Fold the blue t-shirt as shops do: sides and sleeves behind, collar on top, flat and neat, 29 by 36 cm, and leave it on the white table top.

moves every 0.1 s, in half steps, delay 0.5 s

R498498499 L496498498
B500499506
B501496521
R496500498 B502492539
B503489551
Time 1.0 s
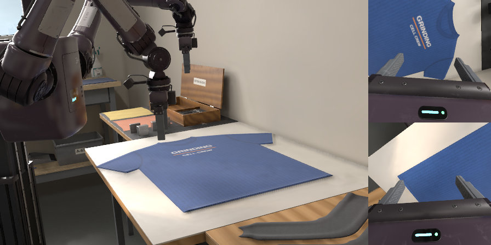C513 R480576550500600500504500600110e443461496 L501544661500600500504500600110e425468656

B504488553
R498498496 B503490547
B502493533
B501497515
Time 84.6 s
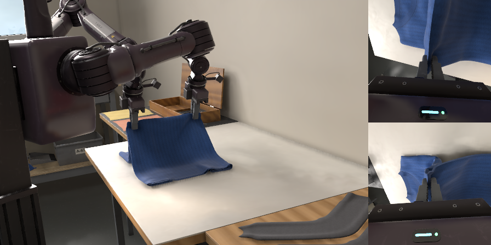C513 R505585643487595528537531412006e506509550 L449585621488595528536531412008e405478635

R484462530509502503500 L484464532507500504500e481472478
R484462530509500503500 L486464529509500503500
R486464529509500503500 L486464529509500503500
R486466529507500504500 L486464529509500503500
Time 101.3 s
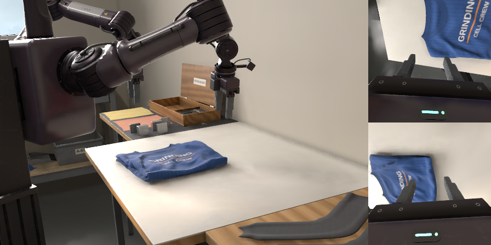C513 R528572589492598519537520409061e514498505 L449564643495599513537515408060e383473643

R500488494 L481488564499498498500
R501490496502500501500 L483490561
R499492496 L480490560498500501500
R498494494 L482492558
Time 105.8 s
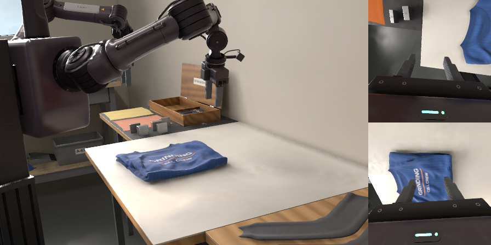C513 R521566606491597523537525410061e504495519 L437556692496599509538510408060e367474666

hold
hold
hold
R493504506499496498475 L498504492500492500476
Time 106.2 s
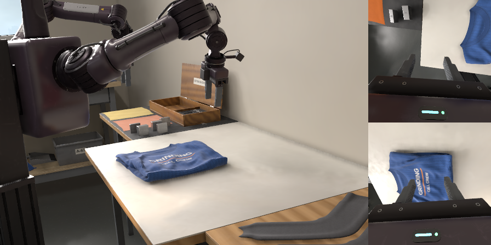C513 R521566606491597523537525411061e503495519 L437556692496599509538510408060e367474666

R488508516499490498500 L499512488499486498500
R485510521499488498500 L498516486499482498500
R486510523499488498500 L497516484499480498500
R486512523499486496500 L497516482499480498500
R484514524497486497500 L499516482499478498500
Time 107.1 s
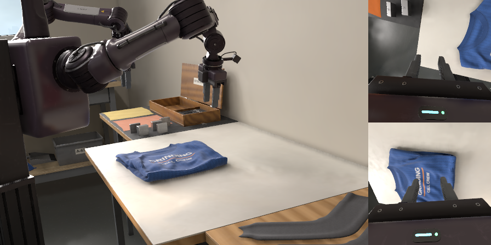C513 R519568610490597522545524414038e504495523 L437559689496600509550509414036e367475668

R479516529499482496500 L499522475499472498500
R480516531499482496500 L500522477499472498500
R481518533499480496500 L499524475499472498500
R481518533499480496500 L499524475499472498500
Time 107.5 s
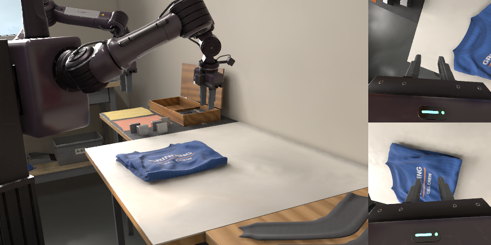C513 R515572616490598519555521419036e504494531 L437563685495600508564509424036e367478670

R481518533497480497500 L499524475499470498500
R481518533497480497500 L500524473499470496500e510512505
R479520533499480496500 L501526475499468498500
R479520533498480494500e484500551 L498526473499468498500
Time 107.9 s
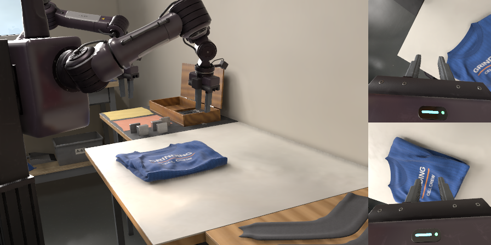C513 R512576623490598516566519427036e504494539 L437568680495600506579508439036e368481672

R481520533498480494500e480500554 L500524473499470498500
R479520535499480496500 L500524473499468498500
R479520535499480496500 L500526473499468498500
R481518533499480496500 L501526475499470498500
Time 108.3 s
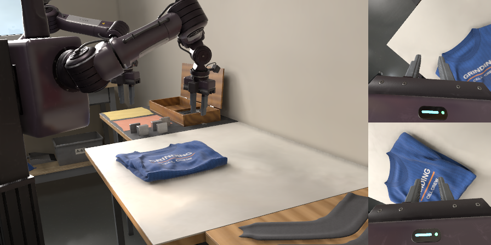C513 R508579630490599513576516436036e502495549 L438573675495600505589507456036e369484674

R481518533499480496500 L500526473499470498500
R481518533499480496500 L500524473501468498500
R481518533497480497500 L500524473499470498500
R482520532497482497500 L501524475499470498500
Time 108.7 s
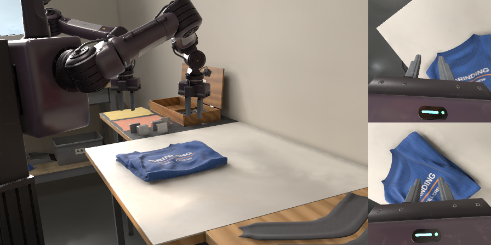C513 R504585639492599509586512450036e498495560 L438580669495600503598505482036e371487675

R482518532499482496500 L501524475499470498500
R482518530499482496500 L501522475499472498500
R481516528499482496500 L501520475499474498500
R483514528499482496500 L501520477499474498500e513512500
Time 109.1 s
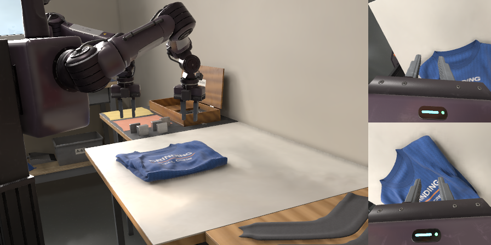C513 R500589647493600507593509464036e494497570 L439586664496600503600504506036e373492677

R485516525499484496500 L500520477499474498500e513510500
R485516525499484496500e469528536 L500520479499476498500
R486514525499484496500e467532537 L502518479499478498500
R486514523499486496500e468536534 L501518481499478498500
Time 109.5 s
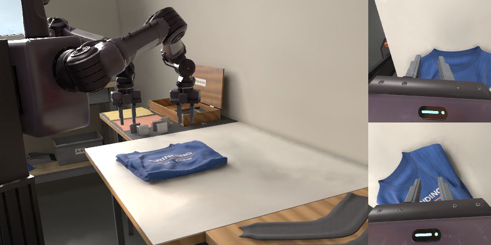C513 R496594654495600504597506478036e487500580 L439591659497600501596502528036e375496678

R487512520499486498500e471534529 L501516481499478498500
R489512518499488498500e467530529 L501516481500480500500
R490510515499488496500 L501514483502482499500
R489508514499490498500 L502510485501484498500
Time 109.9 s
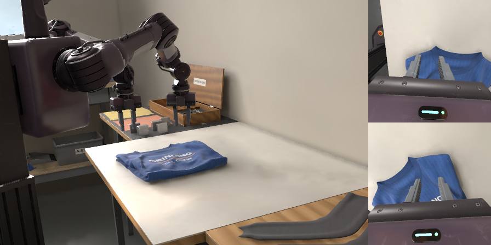C513 R493597661497600502600503491036e480503588 L439596654498600500589501546036e377498679

R492504507500494500500 L499506490
hold
hold
R501498496
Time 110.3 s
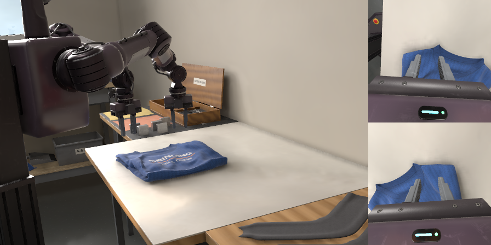C513 R490601667499600500600501501036e474509594 L439600650499600500580501560036e379502679

hold
hold
hold
hold
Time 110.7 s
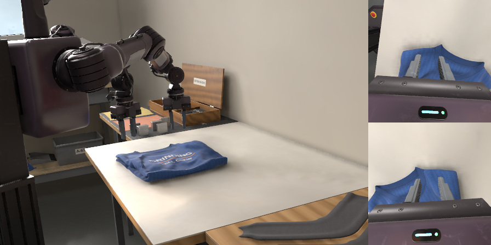C513 R488602669500600500600500506036e470512597 L439602649500600500575500566036e379503680

R500500492 L501498496
R501500489 L503498495
hold
hold
hold
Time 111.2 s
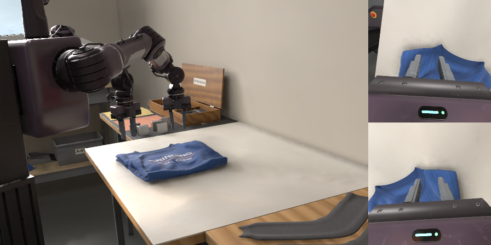C513 R489602669500600500600500506036e470512597 L440602649500600500575500566036e379503680

R496508495 L499508498500498500500
R494520495 L502520499
R494528495e495538510 L504528499
R495530497 L504532499
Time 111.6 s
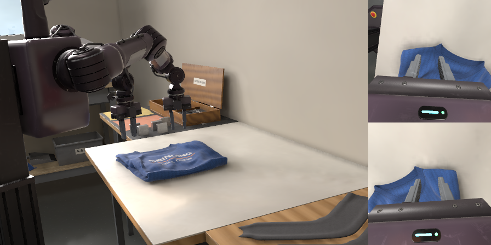C513 R489602669500600500600500506036e471511596 L440602649500600500575500566036e380503679

R494534495 L502534499
R496536495 L501536498
R498534494 L501534498500500500500
R498532494501500498500 L499534498
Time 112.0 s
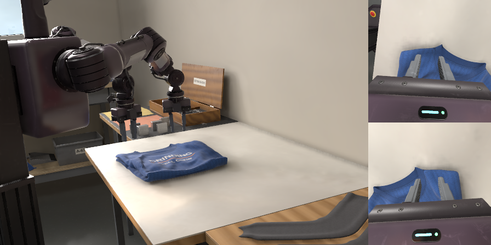C513 R488605669500600500600500506036e471513596 L440605649500600500575500566036e380504680

R499528496 L499528498
R499522496500500500500 L499522498
R498512494 L499512498
L499504496
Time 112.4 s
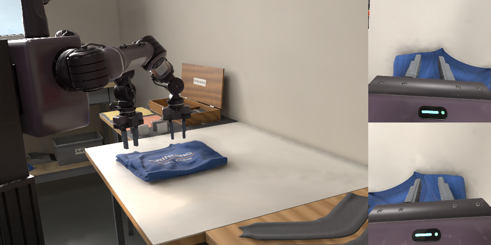C513 R488612669499600500600501506036e470519598 L441612649500600500575500566036e383509680

hold
hold
hold
R498502494 L499500498
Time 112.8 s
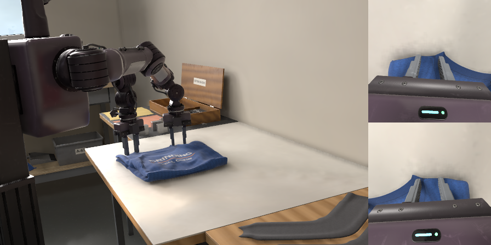C513 R488619669500600500600500506036e468524598 L441619649500600500575500566036e385513680

L499504498
R498502494 L499504498
L499504498
R498502494
hold
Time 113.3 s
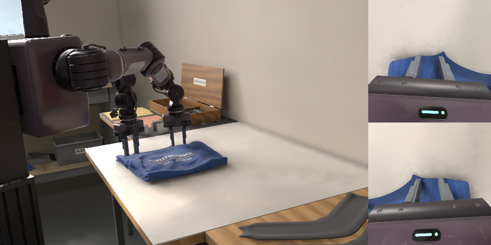C513 R488619669500600500600500506036e468524598 L441619649500600500575500566036e385513680

R499502496
hold
R498504494 L499504498
hold
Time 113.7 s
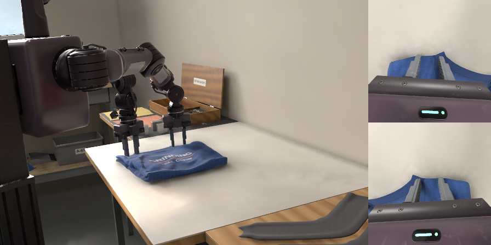C513 R488620669500600500600500506036e468525599 L441620649500600500575500566036e385513680

hold
R500504494500500500497 L499504498501500502497
L499502498501500502508
L499502498500500500500
R498504494500500500508
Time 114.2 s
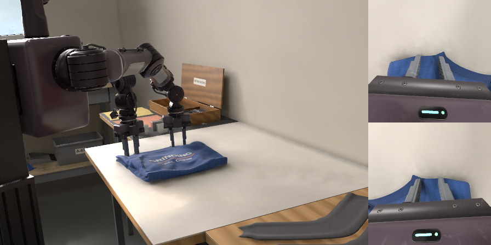C513 R488620669500600500600500506036e468525599 L441620649500600500575500566036e385514680

L499504498500500500497
R498504494500500500497
hold
L499502498500500500496
R500506494500500500497
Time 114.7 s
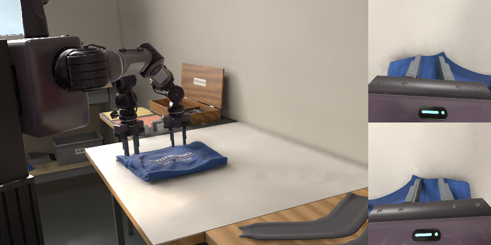C513 R488620669500600500600500506036e468525599 L441620649500600500575500566034e385514680

L499504496501500502497
R501504496500500500497
L498502499500500500497
R500504494502500499497
